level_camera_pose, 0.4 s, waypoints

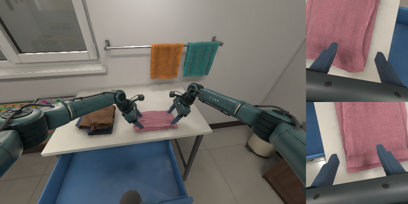R 105 485 502, -47 88 3, -15 -12 98, 71. L -69 488 474, 43 89 17, 15 11 -98, 71. Base. Camera 1337, 0 60 80, 100 0 0
R526621375453588503485488598071 L483622369543589517515511402071 B500500500

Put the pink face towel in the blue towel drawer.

R525633375453588504484488598071 L484633368543589518515512402071
